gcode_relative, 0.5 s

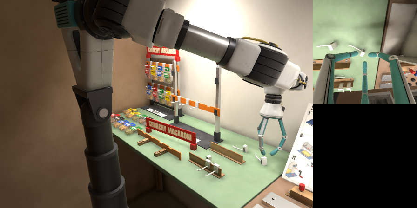R 551 -363 62, -20 -7 -98, -52 -84 16, 34, tips 0 -32 200, 17 10 200, -17 10 199. Base. Camera -286 -738 572, 58 75 -32, 78 -63 -6

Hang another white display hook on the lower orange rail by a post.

G91 G1 X-4.9 Y-0.7 Z-28.6 A0.4 B0.2 C-0.4 S34.4
